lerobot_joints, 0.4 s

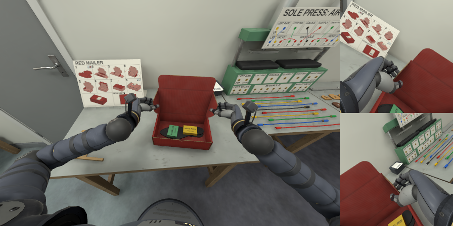R joints 24 49 -34 139 5 -70 127, 522 -158 189, 62 67 -41, 73 -68 1, 22, tips 16 30 124, 21 68 125, 4 64 125, -13 64 121, -27 66 110. L joints 38 48 -51 139 2 -76 136, 522 119 191, 61 -67 -42, -74 -67 -1, 21, tips 16 -30 125, 21 -68 125, 4 -64 126, -12 -64 122, -27 -65 109. Torso joints 632. Base. Head 6 46. Camera 131 8 545, 69 7 -72, 10 -99 0
{"right_j1.pos": 23.6, "right_j2.pos": 49.3, "right_j3.pos": -33.5, "right_j4.pos": 139.3, "right_j5.pos": 5.4, "right_j6.pos": -69.6, "right_j7.pos": 127.4, "right_grip.pos": 23, "right_thumb_x.pos": 15.8, "right_thumb_y.pos": 29.5, "right_thumb_z.pos": 124.5, "right_index_x.pos": 21.0, "right_index_y.pos": 68.0, "right_index_z.pos": 125.2, "right_middle_x.pos": 4.4, "right_middle_y.pos": 64.3, "right_middle_z.pos": 124.8, "right_ring_x.pos": -12.8, "right_ring_y.pos": 64.4, "right_ring_z.pos": 121.5, "right_little_x.pos": -27.3, "right_little_y.pos": 65.6, "right_little_z.pos": 109.6, "left_j1.pos": 38.1, "left_j2.pos": 48.4, "left_j3.pos": -50.8, "left_j4.pos": 138.6, "left_j5.pos": 2.0, "left_j6.pos": -75.9, "left_j7.pos": 136.3, "left_grip.pos": 22, "left_thumb_x.pos": 15.8, "left_thumb_y.pos": -29.6, "left_thumb_z.pos": 124.5, "left_index_x.pos": 20.8, "left_index_y.pos": -67.8, "left_index_z.pos": 125.5, "left_middle_x.pos": 3.5, "left_middle_y.pos": -63.6, "left_middle_z.pos": 125.5, "left_ring_x.pos": -12.1, "left_ring_y.pos": -64.3, "left_ring_z.pos": 121.7, "left_little_x.pos": -27.3, "left_little_y.pos": -64.6, "left_little_z.pos": 109.3, "t1.pos": 632.0, "forward.pos": 0.0, "left.pos": 0.0, "turn_left.pos": 0.0, "pan.pos": 5.7, "tilt.pos": 45.9}

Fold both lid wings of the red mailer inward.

{"right_j1.pos": 21.9, "right_j2.pos": 64.1, "right_j3.pos": -28.5, "right_j4.pos": 134.4, "right_j5.pos": 23.5, "right_j6.pos": -46.1, "right_j7.pos": 121.7, "right_grip.pos": 38, "right_thumb_x.pos": 15.3, "right_thumb_y.pos": 21.5, "right_thumb_z.pos": 124.4, "right_index_x.pos": 21.0, "right_index_y.pos": 75.4, "right_index_z.pos": 124.2, "right_middle_x.pos": 4.4, "right_middle_y.pos": 72.6, "right_middle_z.pos": 124.9, "right_ring_x.pos": -12.8, "right_ring_y.pos": 73.0, "right_ring_z.pos": 121.5, "right_little_x.pos": -27.3, "right_little_y.pos": 75.0, "right_little_z.pos": 109.6, "left_j1.pos": 38.1, "left_j2.pos": 61.8, "left_j3.pos": -46.8, "left_j4.pos": 135.7, "left_j5.pos": 16.7, "left_j6.pos": -52.9, "left_j7.pos": 131.2, "left_grip.pos": 38, "left_thumb_x.pos": 14.9, "left_thumb_y.pos": -21.8, "left_thumb_z.pos": 124.5, "left_index_x.pos": 21.3, "left_index_y.pos": -74.9, "left_index_z.pos": 124.3, "left_middle_x.pos": 3.6, "left_middle_y.pos": -72.1, "left_middle_z.pos": 125.4, "left_ring_x.pos": -12.1, "left_ring_y.pos": -72.4, "left_ring_z.pos": 121.6, "left_little_x.pos": -27.5, "left_little_y.pos": -74.8, "left_little_z.pos": 109.3, "t1.pos": 632.1, "forward.pos": -0.1, "left.pos": 0.0, "turn_left.pos": 0.0, "pan.pos": 5.7, "tilt.pos": 45.9}
